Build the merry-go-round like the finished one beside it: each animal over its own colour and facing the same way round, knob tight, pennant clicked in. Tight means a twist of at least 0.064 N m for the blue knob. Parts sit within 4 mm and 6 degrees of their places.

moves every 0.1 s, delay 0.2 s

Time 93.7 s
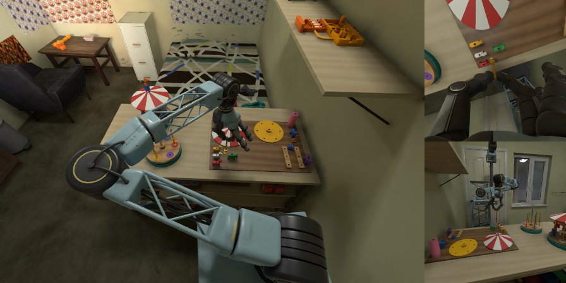C552 R510668386509600497595491469002t500485676i530600674m500511678r470606671e430602297

R436496504500490501500e494501469
R436496505500495501500r500495503e495503474
R436497505r500494503e496504479
R436499505e497505484
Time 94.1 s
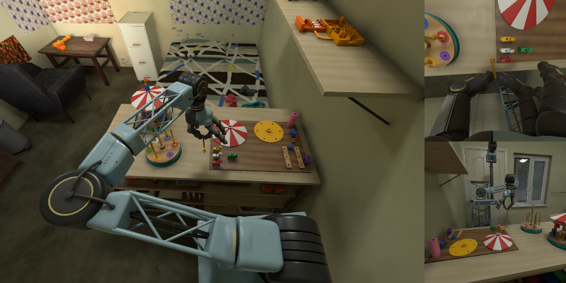C552 R482666388510600499599490491002t500485676i530595676m500511678r470604672e427603283

R437501505e498505489
R443505505r500496501e498507492
R451510504e498508495
R465516503e498510497
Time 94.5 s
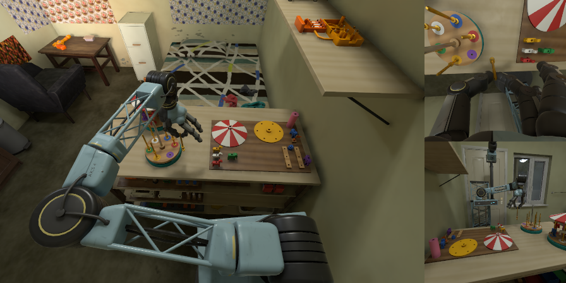C552 R455666389510600499599490492002t500485676i530594676m500511678r470598675e426606277

R478520503e498512498
R490517502
R498510501
R501505501
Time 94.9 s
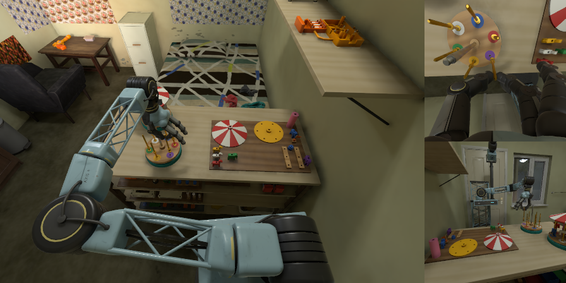C552 R441674390510600499599490492002t500485676i530594676m500511678r470595676e425611276

R501503501
hold
hold
hold
